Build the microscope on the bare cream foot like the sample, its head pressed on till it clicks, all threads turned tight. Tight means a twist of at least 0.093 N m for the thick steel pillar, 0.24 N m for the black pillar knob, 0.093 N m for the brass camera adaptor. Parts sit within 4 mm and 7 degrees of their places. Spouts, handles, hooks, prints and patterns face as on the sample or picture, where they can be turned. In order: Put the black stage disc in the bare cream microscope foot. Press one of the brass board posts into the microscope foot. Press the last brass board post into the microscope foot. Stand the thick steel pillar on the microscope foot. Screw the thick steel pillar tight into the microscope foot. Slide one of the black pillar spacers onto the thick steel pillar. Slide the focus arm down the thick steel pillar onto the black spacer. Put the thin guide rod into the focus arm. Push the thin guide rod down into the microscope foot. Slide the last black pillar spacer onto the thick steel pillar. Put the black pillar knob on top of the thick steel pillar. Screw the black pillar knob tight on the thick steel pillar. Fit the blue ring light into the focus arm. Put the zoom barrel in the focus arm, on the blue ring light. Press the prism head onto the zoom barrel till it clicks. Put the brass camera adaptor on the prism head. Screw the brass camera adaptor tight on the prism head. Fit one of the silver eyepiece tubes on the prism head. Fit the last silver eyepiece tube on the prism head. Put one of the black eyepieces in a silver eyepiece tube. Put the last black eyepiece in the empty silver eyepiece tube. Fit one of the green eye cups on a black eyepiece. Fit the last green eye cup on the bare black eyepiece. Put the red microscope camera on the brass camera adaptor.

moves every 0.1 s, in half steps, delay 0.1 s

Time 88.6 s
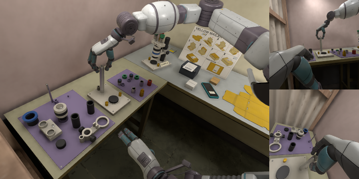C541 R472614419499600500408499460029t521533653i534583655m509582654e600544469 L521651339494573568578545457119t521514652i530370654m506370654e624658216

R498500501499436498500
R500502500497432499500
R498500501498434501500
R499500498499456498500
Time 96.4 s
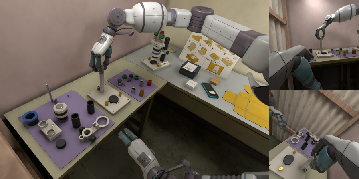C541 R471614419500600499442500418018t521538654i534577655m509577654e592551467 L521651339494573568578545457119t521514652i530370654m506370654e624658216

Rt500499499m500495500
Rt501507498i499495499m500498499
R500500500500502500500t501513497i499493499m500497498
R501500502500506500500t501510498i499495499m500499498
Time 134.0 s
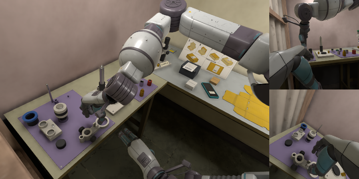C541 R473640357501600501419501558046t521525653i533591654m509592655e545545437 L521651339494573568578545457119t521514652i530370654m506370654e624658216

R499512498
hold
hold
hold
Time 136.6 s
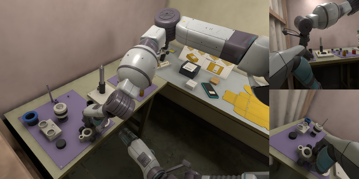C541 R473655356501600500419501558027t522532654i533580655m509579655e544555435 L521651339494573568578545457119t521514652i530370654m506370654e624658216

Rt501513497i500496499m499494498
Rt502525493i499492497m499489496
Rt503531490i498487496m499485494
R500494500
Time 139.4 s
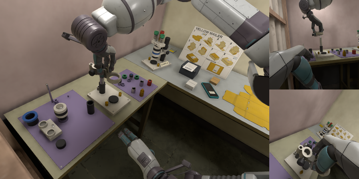C541 R479602401501600501547499588023t521535653i533579654m509579655e554507434 L521651339495573568578545457119t521514652i530370654m506370654e624658216

R506488559502520499500e519498519
R504504543499510498500e512506515
R502514523
R500518506502500499500
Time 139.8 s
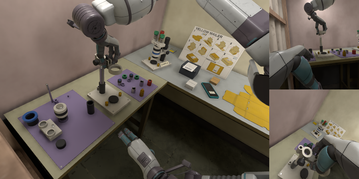C541 R480601412502600500559499581023t521535653i533579654m509579655e557508437 L521651339494573568578545457119t521514652i530370654m506370654e624658216

hold
hold
hold
hold
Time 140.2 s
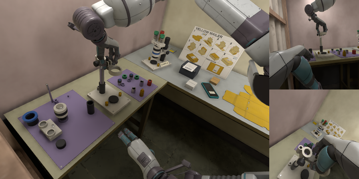C541 R480603412502600501558498581023t521535653i533579654m509579655e556508437 L521651338494573568578545457119t521514652i530370654m506370654e624658216

R500506500501496502500
R500516500499492503500
R501520502
R501516504
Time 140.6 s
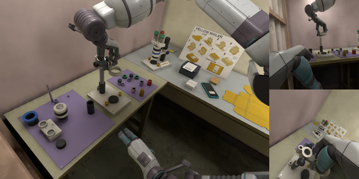C541 R480605412501600501556499583023t521535653i533579654m509579655e557510438 L521651339495573568578545457119t521514652i530370654m506370654e624658216

R501512502
R500510500
R500508500
R500508500
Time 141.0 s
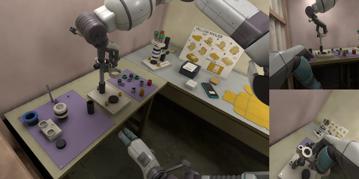C541 R480608413501600501556499583023t521535653i533579654m509579655e556511438 L521651339494573568578545457119t521514652i530370654m506370654e624658216

hold
hold
R500498500
hold
R500500500
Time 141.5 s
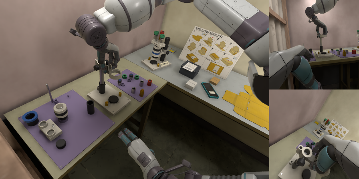C541 R480609413501600501556499583023t521535653i533579654m509579655e556511439 L521651339494573568578545457119t521514652i530370654m506370654e624658216

R500506500
R500514500
R500526500
R500540500e490514497
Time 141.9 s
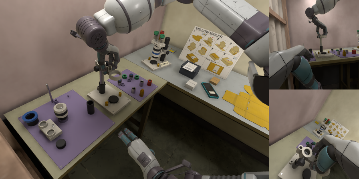C541 R480612413501600501556499583023t521535653i533579654m509579655e555513439 L521651339494573568578545457119t521514652i530370654m506370654e624658216

R500554500
R500564500
R500566500
R502562499
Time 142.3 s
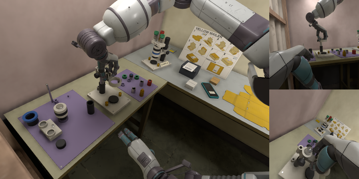C541 R480625413501600501556499583023t521535653i533579654m509579655e552520438 L521651339494573568578545457119t521514652i530370654m506370654e624658216

R502550499e489526498
R500538500e490516495
R500522500
R502512499
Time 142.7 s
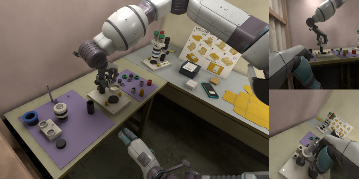C541 R481633413501600501556499583023t521535653i533579654m509579655e550524438 L521651339494573568578545457119t521514652i530370654m506370654e624658216

R500504500
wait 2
Rt501515496i499493498m500492497
Rt501500500i500499500m500499500
Rt500499500i500501500m500501500
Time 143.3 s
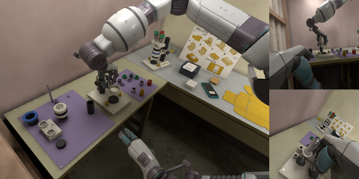C541 R481634413501600501556499583024t521535653i533580654m509579655e550524438 L521651339494573568578545457119t521514652i530370654m506370654e624657216

R500500500500502500500
Rt499500500i500501500m500501500
R500498500500502500500i500501500m500501500
R500490500t500496500i500505500m500505500
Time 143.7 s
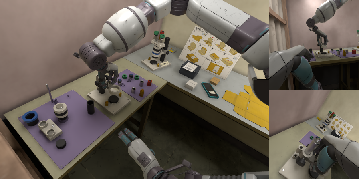C541 R481634413501600501556499583028t521532653i533581654m509581655e550524438 L521651339494573568578545457119t521514652i530370654m506370654e624658216

R500480500t500494499i500508500m500509499
R500464500t501495500i500506500m500507499
R500448500500498500500t500498500i500502500m500503500
R500430500e518458502
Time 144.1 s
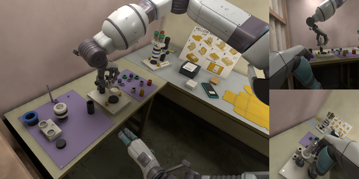C541 R480628413501600501557499582040t521527653i533588655m509589654e552521438 L521651339494573568578545457119t521514652i530370654m506370654e624658216

R500416500t500501500e519452500
R500416500e519456500
R500424500e520462502
R500438500e515468499
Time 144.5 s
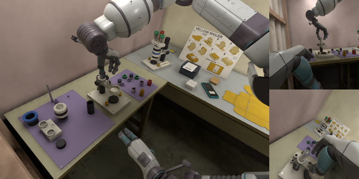C541 R480612413500600501556499583039t521528653i533587654m509588655e556512439 L521651338494573568578545457119t521514652i530370654m506370654e624658216

R500452500500498500500e509474497
R500470500
R500482500
hold
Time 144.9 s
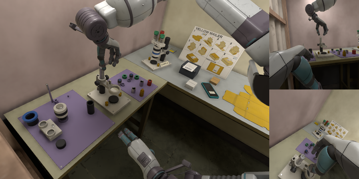C541 R480602413500600501555499583039t521528653i533587654m509588655e558508438 L521651339494573568578545457119t521514652i530370654m506370654e624658216

hold
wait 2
Ri500501500
Rt500496501i499507502m500495497
Rt500483502i496520503m499479483
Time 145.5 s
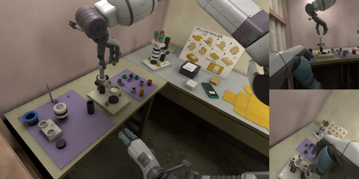C541 R480602413500600501555499583039t521528653i533588655m509588655e558508438 L521651339494573568578545457119t521514652i530370654m506370654e624658216

Rt501472502i495533501m499471463
Rt500464498i493529498m500473447
Rt501473496i493522495m501486460
Rt500485496i493510496
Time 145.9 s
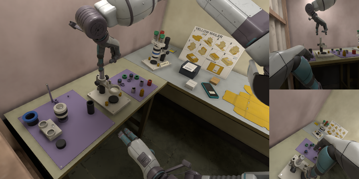C541 R480602413500600501555499583072t521496654i527622656m508555609e558508438 L521651339494573568578545457119t521514652i530370654m506370654e624658216

Rm500499493
Rt500498500m500500495
hold
hold
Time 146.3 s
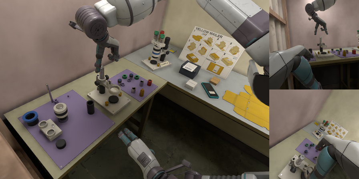C541 R480602413500600501555499583082t521486652i522625654m508554595e558508438 L521651339494573568578545457119t521514652i530370654m506370654e624658216

hold
hold
R493488498500490500500t500507501i500497500
R486478496502478499500t500510501i500494500
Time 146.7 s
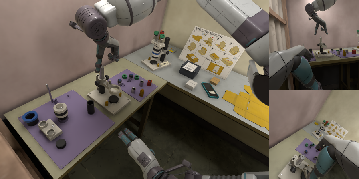C541 R480601413500600501553499585080t522488652i521624655m508554593e558507438 L521651339494573568578545457119t521514652i530370654m506370654e624658216

R474478492502470499500t500512501i500492500
R464488487500464500500t500511500i500492499
R457496486500462500500t500511500i500491499e491490486
R457504486500462500500t500511500i500490500
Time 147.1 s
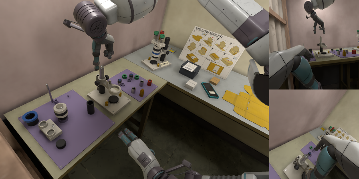C541 R473598411501600501531499595060t522503653i522612655m508554593e557505436 L521651339494573568578545457119t521514652i530370654m506370654e624658216

R457506487503460501500t500511500i500490500
R460510489501460502500t500512500i500489500
R462510488501462502500t500511500i500489500
R462512488501462502500t499510500i500489500
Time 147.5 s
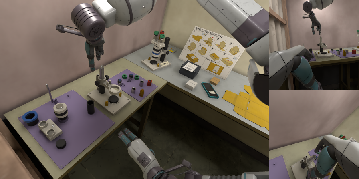C541 R464600409501600502503498600040t522516653i522599655m508554593e555506435 L521651339494573568578545457119t521514652i530370654m506370654e624658216

R461512486501460502500t500509500i501489500e497504499
R461512486501460502500t500509500i501489500
R462510488501462502500t500509500i501489500
R463510490501462502500t500509500i500495500e501504504
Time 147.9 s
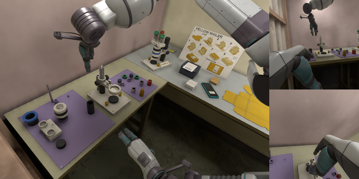C541 R456602406500600502475498597022t521527653i523586655m508554593e554507435 L521651338494573568578545457119t521514652i530370654m506370654e624658216

R463510490499462503500t500504500i500499500e502506506
R464510487499460503500t501505499i501493499m500500498e503508508
R464512487499460503500t500499500i500499500m500501500e503512509
R463510490501462502500t500502500i500498500
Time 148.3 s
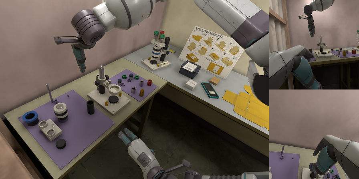C541 R448605404499600502449498586013t522533653i523580654m508554592e554509436 L521651339494573568578545457119t521514652i530370654m506370654e624658216

R463510490501462502500t500507499i500494499m500500499
R463510490499460503500t500500501i500500501m500500501
R463512490499460503500t500501500i500499500m500499500e501516510
R463512490499462503500t500498501i500504501m500500501e500512506
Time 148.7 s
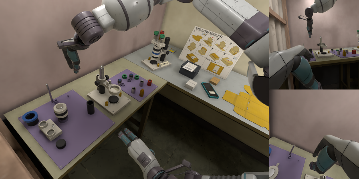C541 R440607402499600502427498569012t522534653i523580655m508554593e554512437 L521651339494573568578545457119t521514652i530370654m506370654e624658216

R462510488499462503500i500502500
R462514488498462501500
R460510489500462500500
R460510489499460503500
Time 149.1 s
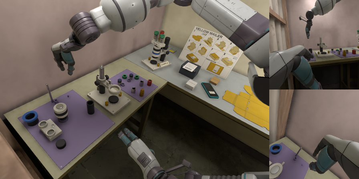C541 R432609400499600502411498546013t522534654i523581655m508554593e553516438 L521651339494573568578545457119t521514652i530370654m506370654e624658216

R460512489499460503500e492522501
R461512491499462503500
R457510487499462503500
R457514487499462503500
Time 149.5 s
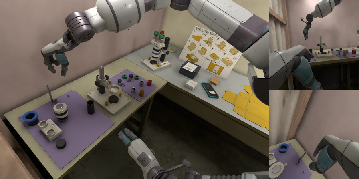C541 R423611397497600501402497519013t522534654i523582655m508554593e551521438 L521651339494573568578545457119t521514652i530370654m506370654e624658216

R457514487499462503500
R458516489498464501500
R458522489498470501500
R463528490500478500500e474540480
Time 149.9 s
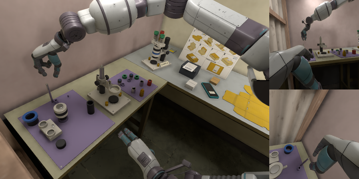C541 R414615395497600500400497494013t522534654i523582655m508554593e546531435 L521651339494573568578545457119t521514652i530370654m506370654e624658216

R474526492501488502500
R486520496
R497512499
hold
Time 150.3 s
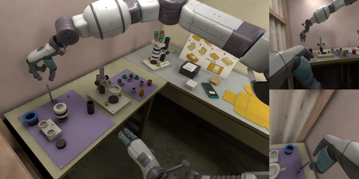C541 R411619394497600500401497488013t522534654i523582655m508554593e543535433 L521651339495573568578545457119t521514652i530370654m506370654e624657216

hold
hold
R500510500
R498518501
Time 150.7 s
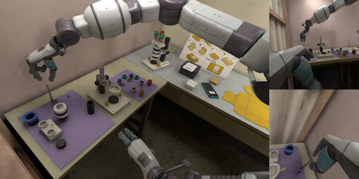C541 R411620394496600500401496488013t522534654i523582655m508554593e543535433 L521651339494573568578545457119t521514652i530370654m506370654e624657216

R498528501
R498532501498502501500
R500532500e497512499
R500528500e497508497
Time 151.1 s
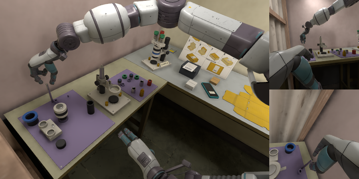C541 R410626394496600499401496489013t522534654i523582655m508554593e542538433 L521651339494573568578545457119t521514652i530370654m506370654e624658216

R500518500
R500510500
hold
hold
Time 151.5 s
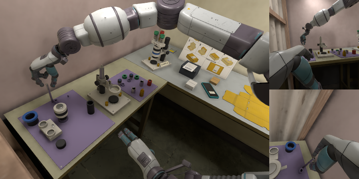C541 R410629394496600499401496489013t522534654i523582655m508554593e542540432 L521651339494573568578545457119t521514652i530370654m506370654e624658216

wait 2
Rt500503500i500498500
Rt500506500i500495500
Rt500506500i500495500
Rt500506500i501494500
Rt500505500i501494500
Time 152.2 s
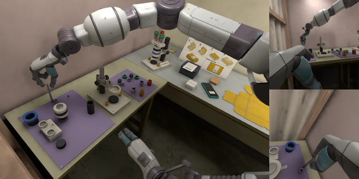C541 R410629394496600499401496489005t522540654i523577655m508554593e542539432 L521651339494573568578545457119t521514652i530370654m506370654e624658216

Rt500505500i501495500
Rt499505500i500494500
Rt499505500i500494500
Rt500503499i500496499
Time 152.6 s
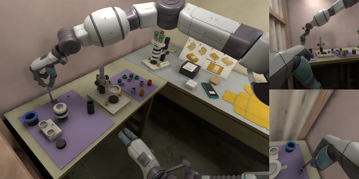C541 R410629394496600499401496489000t521544654i524572656m508554593e542539432 L521651339494573568578545457119t521514652i530370654m506370654e624658216

Rt502509496i502491496m500500497
Rt502516494i502486494m500499496
Rt502517494i503485494
R500498500m500500496
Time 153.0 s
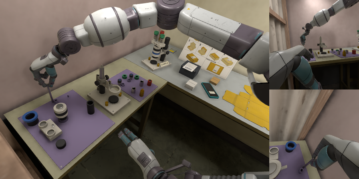C541 R410629394496600499401496489000t521546653i524570655m508554590e542540433 L521651339494573568578545457119t521514652i530370654m506370654e624658216

R500488500m500500496
R500472500m500500496
R503454501500498500500m500500496
R508442504500496500500e515472512
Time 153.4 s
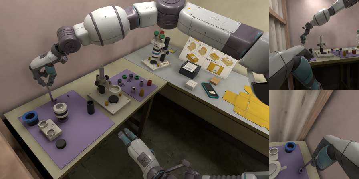C541 R410625394496600499401496489000t521546653i525570655m509554586e543537433 L521651339494573568578545457119t521514652i530370654m506370654e624658216

R529434515500492500500t503516495m500500496e532468531
R553434530500486500500e551466550
R572446542500480500500m500500497
R580452548500474500500m500501497
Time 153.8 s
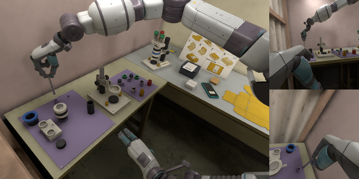C541 R420610399495600499402495480000t521546653i525570655m509554581e553531442 L521651338494573568578546457119t521514652i530370654m506370654e624657216

R585464549501470497500
R585462549501470497500e579508563
R585462549499470498500e577506558
R587462548499468496500
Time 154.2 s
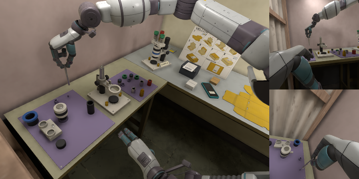C541 R438603408496600499409496460000t521546653i525570655m509555579e570532455 L521651339495573568578545457119t521514652i530370654m506370654e624658216

R586462551501470496500
R583464549501474497500
R577468545499480498500e568506536
R569474539499486498500e563502529
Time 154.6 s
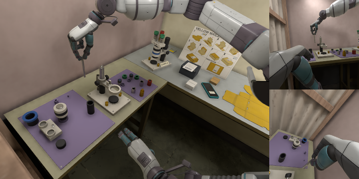C541 R455595417496600499418496443000t521546653i525570655m509555579e586534463 L521651339495573568578545457119t521514652i530370654m506370654e624658216

R556488531499492498500e552504520
R544504523e539506516
R524516515e522506509
R509518507t504516495m500501500
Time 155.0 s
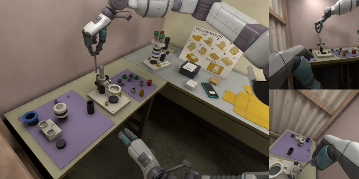C541 R465595422496600499420496440000t521546653i525570655m509555579e595535467 L521651339495573568578545457119t521514652i530370654m506370654e624658216

R501514502
hold
hold
hold
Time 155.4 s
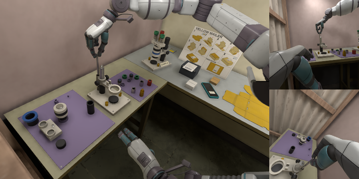C541 R465596422497600499420497440000t522546653i525570655m509556579e595536467 L521651339494573568578545457119t521514652i530370654m506370654e624658216

R500504500
R500512500501498502500
R500514500
R501512502
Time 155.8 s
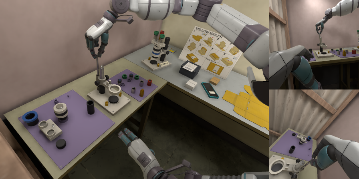C541 R465598423496600499420496440000t522546653i525570655m509556579e595537467 L521651339494573568578545457119t521514652i530370654m506370654e624658216

R500510500
R500510500
hold
hold
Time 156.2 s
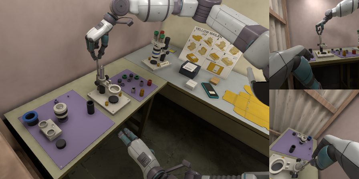C541 R465600423496600499420496440000t522546653i525570655m509556579e595538467 L521651339494573568578545457119t521514652i530370654m506370654e624658216

hold
R500506500
R500516500
R501530502
R501542502e498512501
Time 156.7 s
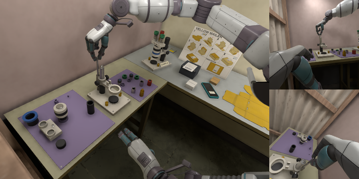C541 R465602423496600499420496440000t522546653i525570655m509556579e595539467 L521651339494573568578545457119t521514652i530370654m506370654e624658216

R501552502e496512499
R500552500t505516495
R500548500
R503544501
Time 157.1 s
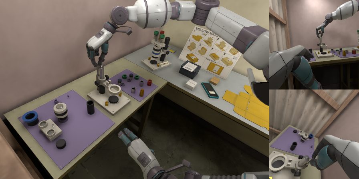C541 R465612423496600499420496440000t522546653i525570655m509556579e594543467 L521651339494573568578545457119t521514652i530370654m506370654e624658216

R501528502
R500518500
R500512500
R500508500
